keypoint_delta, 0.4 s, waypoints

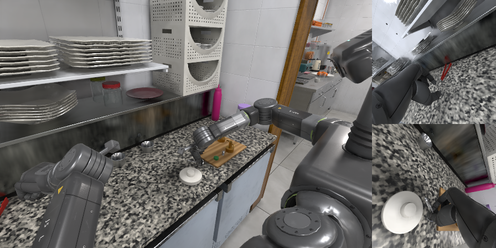R 78 571 771, 27 96 8, -42 4 91, 0, tips 15 37 124, 16 55 126, 6 44 65, -10 42 58, -22 41 52. L -321 374 348, -32 94 12, 88 34 -33, 9, tips 15 -29 124, 15 -64 125, 6 -44 74, -10 -40 66, -21 -39 60. Base. Camera 1471, 2 43 90, 100 -4 0

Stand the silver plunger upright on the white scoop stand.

R531490511426509461424509459t501509497i501492497m500500500r500500500l501499501 L500500500504502498496498501t500500500i500499501m500500500r500500500l500500500 B500500500
